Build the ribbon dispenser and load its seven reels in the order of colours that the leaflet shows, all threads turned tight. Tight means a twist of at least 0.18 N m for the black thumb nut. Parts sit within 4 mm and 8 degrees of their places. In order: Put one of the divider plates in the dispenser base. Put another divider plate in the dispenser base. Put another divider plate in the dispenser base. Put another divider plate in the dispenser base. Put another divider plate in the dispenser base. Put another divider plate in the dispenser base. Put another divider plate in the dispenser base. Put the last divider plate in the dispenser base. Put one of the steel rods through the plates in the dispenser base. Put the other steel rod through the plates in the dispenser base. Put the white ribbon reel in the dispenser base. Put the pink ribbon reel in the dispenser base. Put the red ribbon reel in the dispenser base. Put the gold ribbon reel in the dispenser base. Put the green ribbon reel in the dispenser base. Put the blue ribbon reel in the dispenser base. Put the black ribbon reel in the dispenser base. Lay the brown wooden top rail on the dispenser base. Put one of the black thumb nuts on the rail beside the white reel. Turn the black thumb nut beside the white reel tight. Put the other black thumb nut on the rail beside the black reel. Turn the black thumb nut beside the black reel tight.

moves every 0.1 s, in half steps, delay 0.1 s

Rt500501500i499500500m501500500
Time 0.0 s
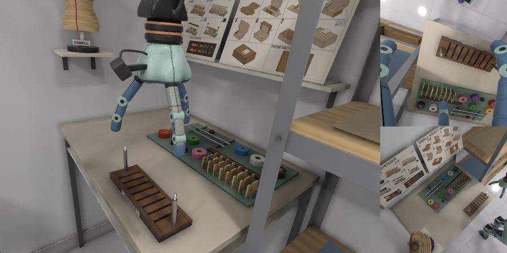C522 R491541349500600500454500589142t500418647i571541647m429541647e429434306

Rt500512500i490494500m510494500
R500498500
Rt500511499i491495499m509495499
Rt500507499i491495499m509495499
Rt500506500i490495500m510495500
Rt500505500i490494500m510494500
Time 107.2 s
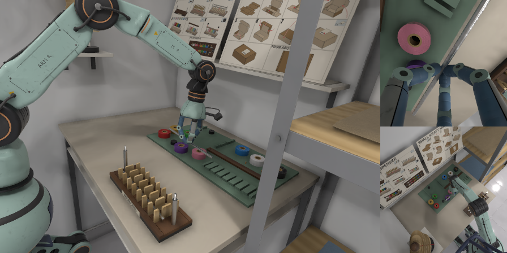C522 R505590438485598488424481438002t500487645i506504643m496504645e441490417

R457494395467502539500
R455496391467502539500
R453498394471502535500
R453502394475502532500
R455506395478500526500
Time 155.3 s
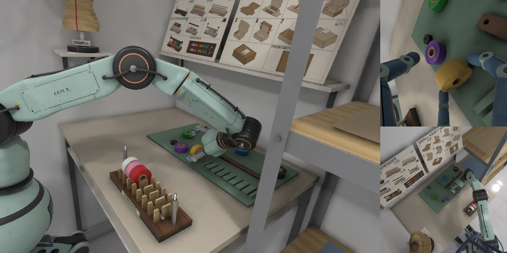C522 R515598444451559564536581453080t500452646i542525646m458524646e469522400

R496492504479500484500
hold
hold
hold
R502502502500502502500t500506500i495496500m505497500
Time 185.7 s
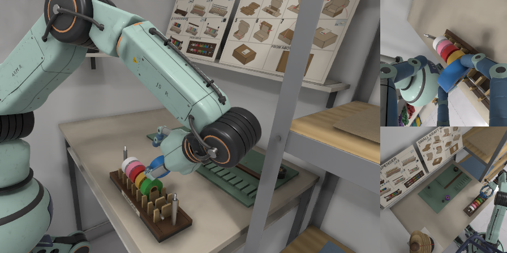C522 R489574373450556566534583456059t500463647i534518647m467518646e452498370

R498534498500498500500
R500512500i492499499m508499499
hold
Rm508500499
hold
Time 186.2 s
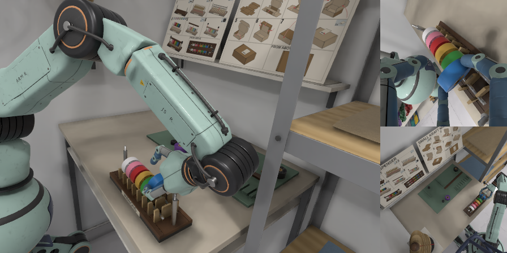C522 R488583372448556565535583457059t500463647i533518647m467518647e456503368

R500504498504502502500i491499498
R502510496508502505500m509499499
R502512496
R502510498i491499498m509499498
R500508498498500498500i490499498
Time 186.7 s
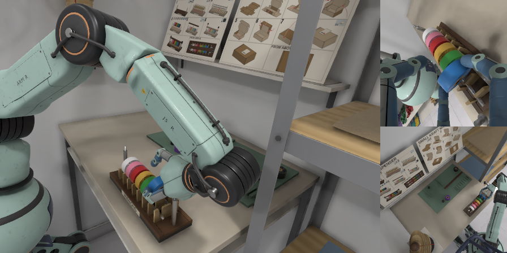C522 R489584372448552567533585459059t500463647i533518647m467519647e457505367

R500508498494500495500m510499498
R496510504485502487500
R491514513478502482500
R487518515474500480500m510498498
R489520513474500480500m511498498
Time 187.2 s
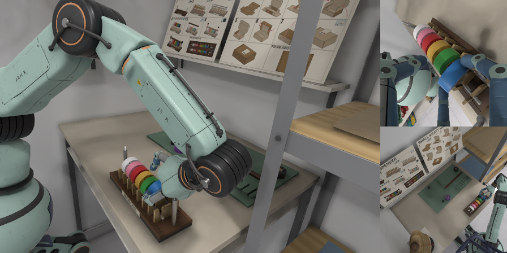C522 R488588372453562562539578451059t500463647i533519647m467519647e454500370

R495516508481500486500i489499498
R496512504489500491500
R500506502m511499497
R500502500498500498500
Ri489499498
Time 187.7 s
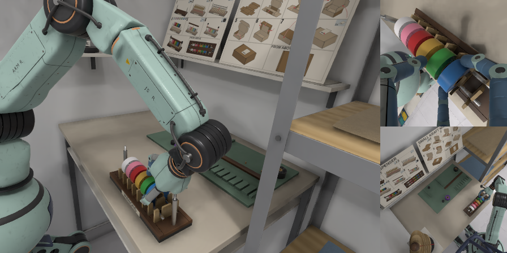C522 R486592374461576552547565441059t500463647i533518647m467518647e449493375

hold
Ri488499498m512499498
hold
R500500502
hold
R498500504t500494500i493502498m508502498
R497500506t500491500i497505499m504505499
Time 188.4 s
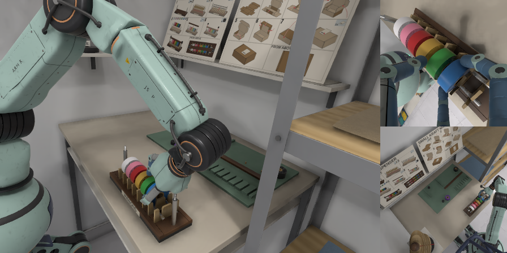C522 R486592374461576552547565441059t500463647i533518647m467518647e449493375

R497500506t500495500i495504499m506504499
Rt500490500i504507500m498507500
Ri506507500m496507500
Ri508507500m494507500
Ri508503500m494505500
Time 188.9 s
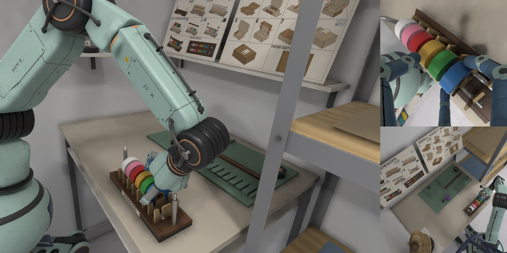C522 R486592375461576552547565440074t500451647i535525646m464525646e448492376

Ri506499500m494500500
R500496500i504497500m495498500
R500480500m497497500
R506460503500502500500t500505499i496496500m503495500
R531442515500510500500
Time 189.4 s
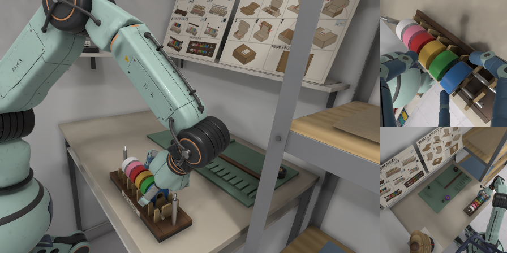C522 R486590375461576552547565441085t500449647i544526646m457526646e448491376

R563436531498522500500t500505500
R590450543498536500500t500503500i496497500m504497500
R605472552500546498500t500509499i489493498m512493498
R615490555500556498500t500501500i499500500m501500500
R615502557498564498500
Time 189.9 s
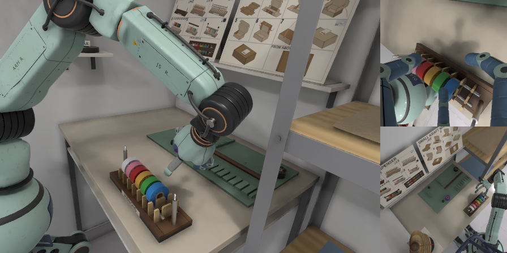C522 R504577384475577559531564430070t500456646i537521646m463521646e448491379

R615510557498568498500t500496501i505503501
R613514557498570498500
R613518559496572498500
R613522559496574498500m499500500
R613524557496572498500
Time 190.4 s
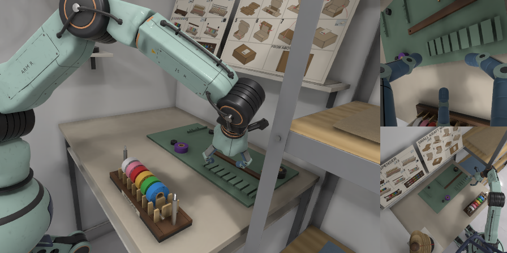C522 R536579400511579560484561422073t500455647i538522646m462522646e452495384

R613528557496568500500
R613532557498564500500
R613534557498558498500
R611538557498550498500
R605542556498542498500
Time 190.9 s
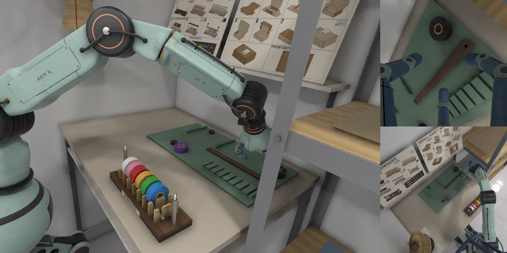C522 R567587415541582541442558443073t500455647i538522646m461522646e460505394

R582542543500524498500
R554536528500510498500
R525522512
hold
hold
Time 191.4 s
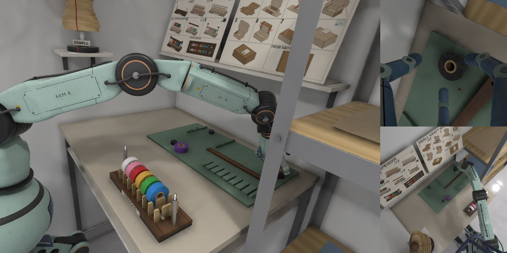C522 R586596424547582532431557455073t500455647i538522646m461522646e471526400

hold
R508514503
R515528509t500505500i496498500m504498500
R519534510
R517530511t500505500i496498500m504498500
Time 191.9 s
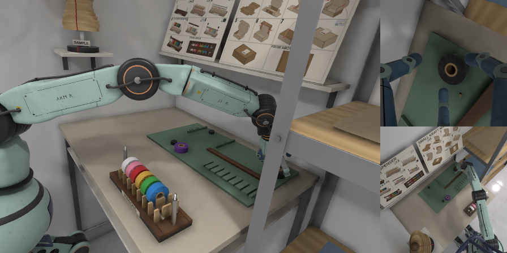C522 R587599425548582532432557455072t500456647i538522646m462522646e472530400

R510518505t500505500i496498500m504498500
R504506502t500501500i499500500m501500500
Rt500507498i491495498m509495498
R498498500t500513496i482490495m518490495
R480486504500498500500t500519494i475486491m525486491
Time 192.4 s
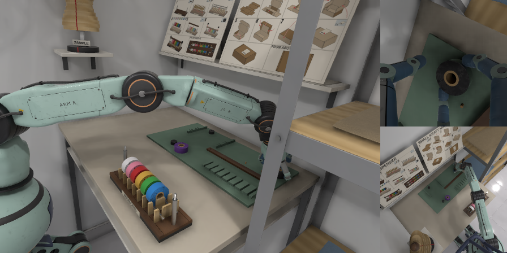C522 R590603427548582532432558455062t500463646i534520646m465520646e474536400

R456472508500492500500t500512497i479490493m521490493
R423468520500478500500t500490503i499504501m501504501
R397476535500464500500t500485505i500506502m502508502
R385484544500452500500i500507502m502509502
R384490548498446502500i497506500m503506500
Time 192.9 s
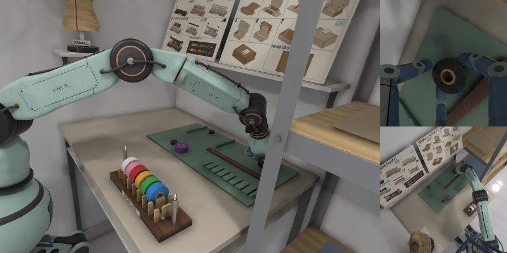C522 R574597431544581539440558445055t500468645i534515647m466516647e465515402

R386496550498442502500i495505499m504503499
R386498552500438502500m504501499
R386502552500440502500i495501499m505499499
R388508551500444502500i494499499
R390516551500452502500i494498499m506497499
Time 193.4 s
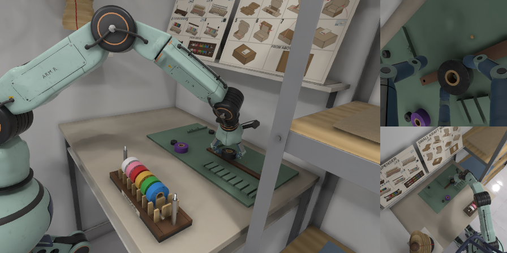C522 R543596445519582554475558422062t500464647i534522647m466522647e455501405

R399524546500462502500i494497499
R434530530500480502500i493496499m507496499
R469532515500492502500t500493500i499500499m501500499
R490522505t500488500i505504499m495504499
Ri507505499m494505499
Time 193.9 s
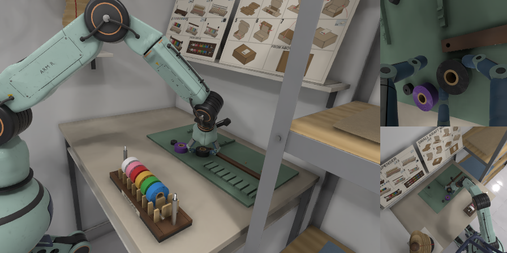C522 R521602454504582557497558418062t500463647i534521647m466520647e451497409

Ri507505499m493506500
Ri507505499m492506500
Ri506504500m492506500
Ri505503500m492506500
Ri505503501m492506501
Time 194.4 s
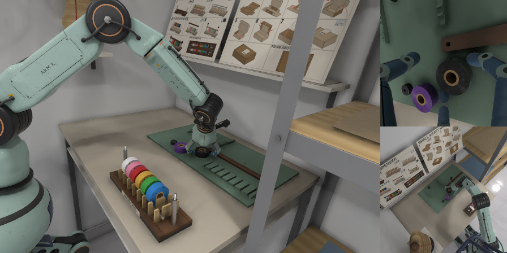C522 R521603454504582558497558418077t500452647i540524645m462522646e451497409

R500504500496500502500m492506501
R500506504482500503500m492506501
R501508508464500503500i504503501m492506501
R501510510444500503500m493507501
R501512512432500504500t500506500i496499501m502501501
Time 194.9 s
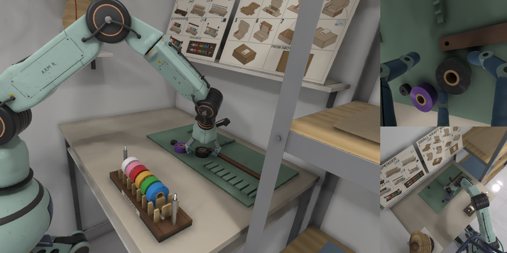C522 R521603455502589546496546411080t500452647i543523646m458523646e450497412

R503512510436502501500t500512500i489496500m510496500
R504510506450502500500i489495500m510495500
R502506504472500498500t500505500i490495500m511495500
R502502502490500499500t500502500i496498500m504497500
Rt500503499i497499499m503498499
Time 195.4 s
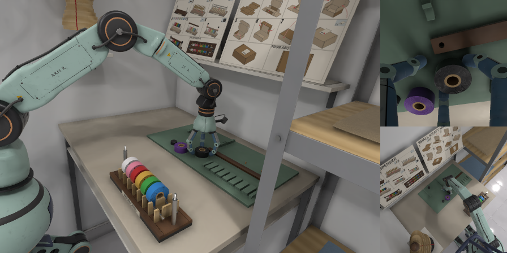C522 R521606456500600501496501400063t500463647i534520647m465521647e450502423

Rt500508498i492496498m508495498
Rt500511497i487493496m514493496
R500498500502500500500m513494497
R498488498514500499500t500494502i498501501m502502501
R498478494530500500500i498504501m502504501
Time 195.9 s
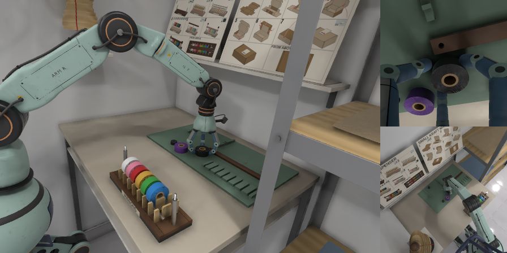C522 R521606456500600501496501400051t500473644i533515646m467515646e450503423

R499474490550500498500
R499476488566500497500i497502500m504502499
R499478484572500498500t500499500i496501500
R501482484574498498500m505500499
R503484484576500496500i495500499
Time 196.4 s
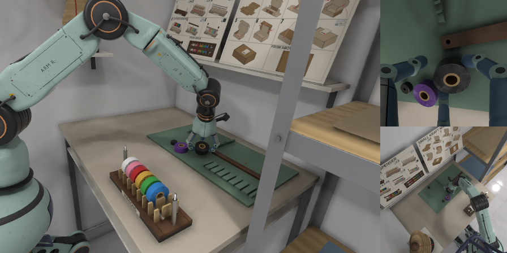C522 R520600455502589546496546411060t500464647i534520647m466520647e448495411

R503486484574500496500i495499499m505499499
R503494488562500495500i494498499m505498499
R503506492546500496500i494498499m506498499
R502516496526500498500i494498498m506498499
R500520498i493498498m507498499
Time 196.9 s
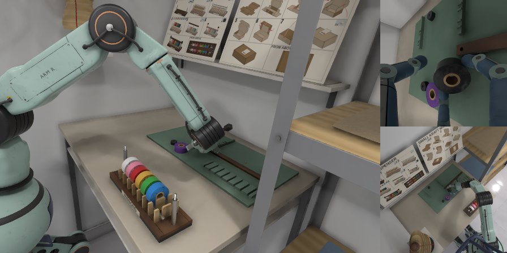C522 R521596452505549587498587451060t500463647i534520647m466520647e457502401

R497516492i493497498m507497499
R499506484
R498504480m508498499
R499504482t500494500i498502499m502502499
R499502490t500488499i504507499m496507499
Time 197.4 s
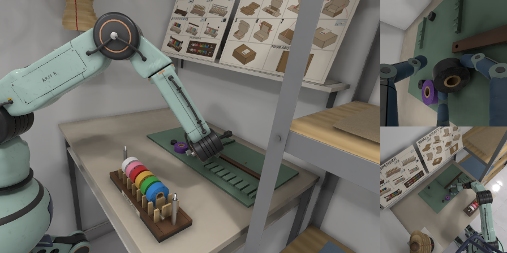C522 R521599449505546589499589454058t500463647i533518646m467517647e460505399

R500500496500500502500t500489500i506508500m494508499
Ri507507500m493507500
Ri506503500m494503500
Ri504500500m496500500
R500500500498500500500
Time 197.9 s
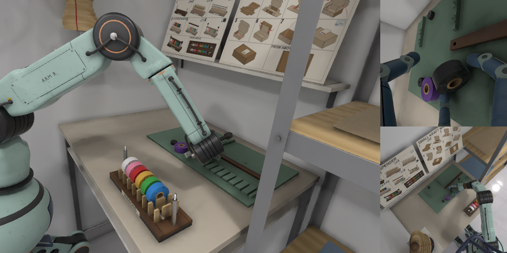C522 R521599448504545589498589455079t500452647i540526646m460526646e460505398

R500498504488500501500
R501494508476500500500
R499492512460500501500
R499492514450500502500
R501490512454500502500
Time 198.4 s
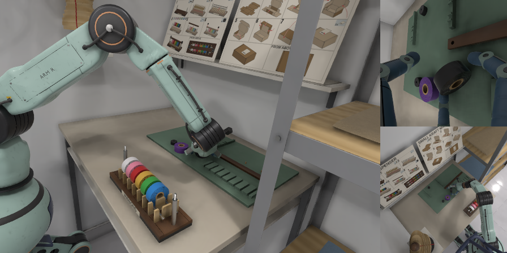C522 R521599449504560580497580440081t500452647i542525646m458525646e456500401

R503492508464500501500
hold
R500498502494500500500
hold
R500500500
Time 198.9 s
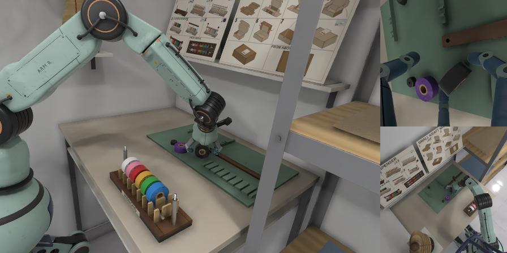C522 R521598450503579562497562422081t500452647i542525646m458524646e450495406

hold
R498500496500504500500
R497498492500506500500t500506500i495497501m505497501
Rt500503499i496498500m504498500
Rt500513498i484490497m516490497
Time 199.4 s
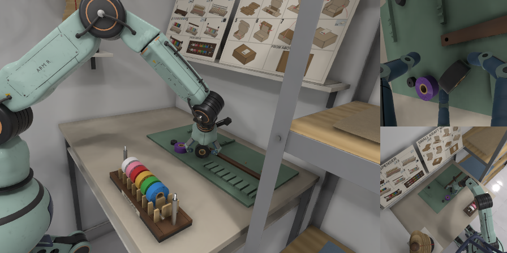C522 R521598449505579562495562422077t500454647i540524647m460523647e449494406

Rt500505500i496497500m504497500
Rt500504501i496498501m504498501
Rt500503500i494498500m506498500
Rt500514496i480489494m520489494
Rt500523492i469483487m531483487
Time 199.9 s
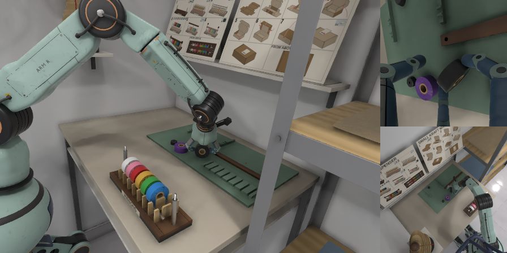C522 R521598449505579562495562421060t500463646i534519647m466519647e449494406

Rt500498501i498501500m501502500
Ri500505501m500505501
Rm499508502
Ri498506500m502506500
Ri497505500m503505500
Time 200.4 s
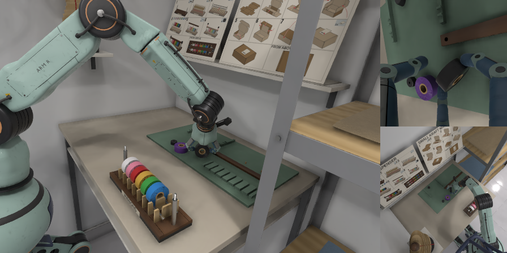C522 R521598449505579562495562421060t500464646i534517647m465518647e449494406

Ri496504500m504504499
R500498498i496502500
R499484488m504501500
R498466474i495500499m505500499
R497456440i495499499m505498499
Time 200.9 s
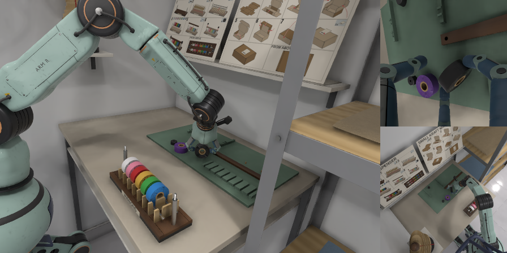C522 R521595448505579561495562421062t500463647i534522647m466522647e449493405

R496456408500498500500i495498499
R493462390502494502500i495497499m506497499
R490466384502488502500i494497499m506497499
R489468387502484504500i494497499
R487470387504480504500i493497499m507497499
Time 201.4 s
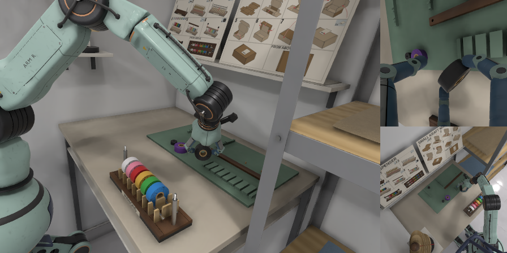C522 R519585422501578563499563422061t500463647i534520647m466520647e445488395

R480470385506474505500
R475472388509468507500
R469474388513462507500i492498498m507498499
R463478389515456507500i492498498m508498499
R451482394519454508500
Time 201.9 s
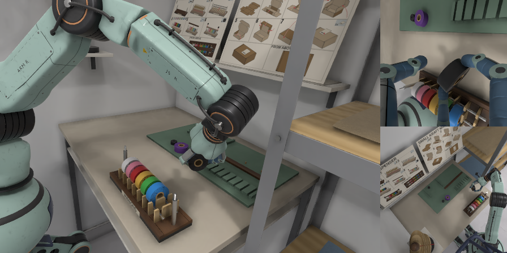C522 R511576391479572567517570430060t500463647i534519647m466519647e450493380

R440490403521454508500i492498498
R430508411523456508500
R432526427521462508500i491498498m509498498
R452542454514476505500
R476548480m510498498
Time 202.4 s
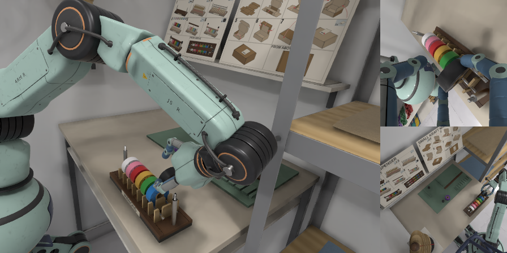C522 R494577368451557566534582454059t500463647i533518646m466518647e456503367

R492532495500496502500
Rm510499498
Ri490499499
hold
R500502500i490499498m511499497
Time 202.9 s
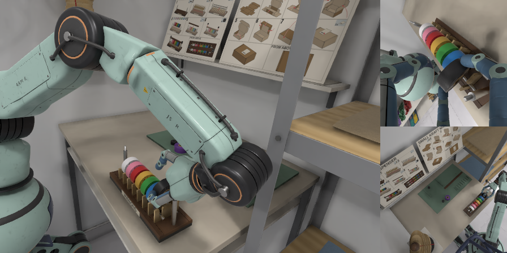C522 R492583366449556565535583456059t500463647i533518647m467518647e457507365

R502508500
R504512500498502498500i489498498
R502512500m511499498
R500510500
R502508498498500498500i488498497
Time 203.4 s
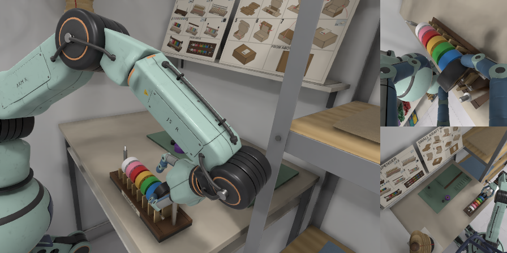C522 R493585366450557565535582455059t500463647i534519647m467518646e458507364

R502508498494500495500
R496510504487500489500m512499498
R493514511481500486500i488498497
R491518513479500484500
R491520511478500482500i488498497
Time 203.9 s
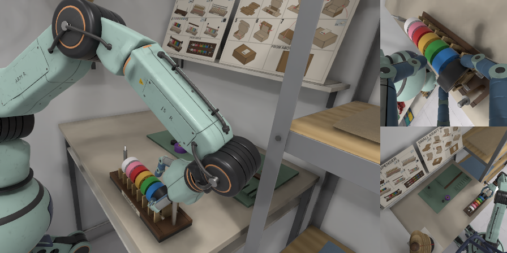C522 R492589367455568558542573446059t500463647i533518647m467519647e455503367

R493516507485500487500i487498497m513498497
R496512504491500493500
Rm514498497
Ri487499497
hold
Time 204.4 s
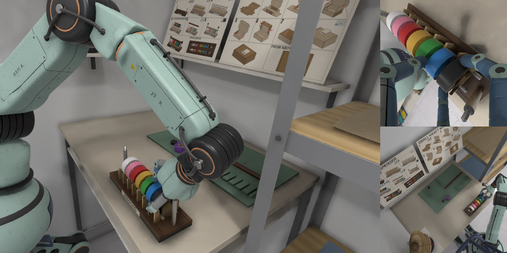C522 R491592369461577551547564440059t500463647i533518647m467518647e451496372

hold
R500500502t500491500i495504498m506504498
R498500504t500493500i494503498m507503498
Rt500487500i502508499m499508499
Ri504507500m497508500
Ri506507500m496508500
Ri507505500m495506500
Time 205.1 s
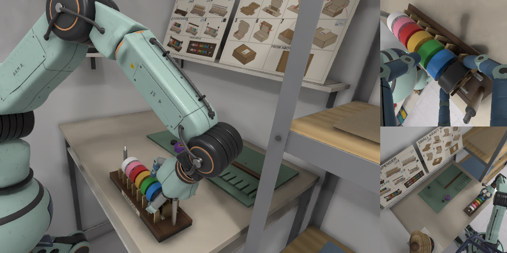C522 R491592369461577551548564440073t500451647i535524646m465524646e451496373

Ri507500501m495504500
Rm495503500
Rm495501500
R500496500i501499500m496497500
R500480500i501499500m498496501
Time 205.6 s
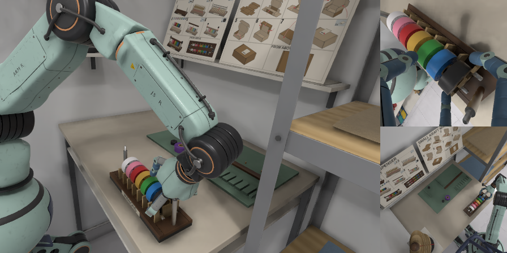C522 R491592369461577551547564440086t500449647i543526647m458530646e451496372

R502462506498502500500t500506500i495496500m504494501
R518444525494512497500t500512500i490494500m510493500
R540434547492524495500t500512500i490494500m510494500
R560446569485540491500t500512500i490494500m510494500
R573470584479552490500t500511500i490494500m510494500
